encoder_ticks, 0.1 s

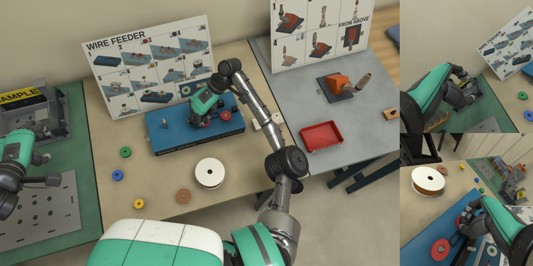R joints 78 38 -44 69 99 -106 -77, 559 -213 85, -1 1 -100, -31 95 1, 19, tips 15 29 124, 24 62 125, 6 63 125, -10 40 66, -21 40 59. L joints 121 74 -67 129 -106 80 -129, 488 220 324, 37 -3 -93, -92 8 -37, 43, tips 15 -18 124, 24 -76 126, 6 -76 126, -10 -40 66, -22 -39 60. Torso joints 173. Camera 111 -97 986, 41 -9 -91, -28 -96 -3
2937,2480,1549,2838,3178,846,1168,19,15,29,124,24,62,125,6,63,125,-10,40,66,-21,40,59,3419,2892,1281,3516,838,2961,579,43,15,-18,124,24,-76,126,6,-76,126,-10,-40,66,-22,-39,60,173

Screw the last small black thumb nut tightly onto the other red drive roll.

2915,2503,1564,2880,3174,890,1237,3,18,54,115,22,50,121,5,51,120,-10,40,63,-21,40,56,3419,2892,1281,3516,838,2960,579,43,15,-17,124,24,-76,125,6,-76,126,-10,-40,66,-21,-39,60,172
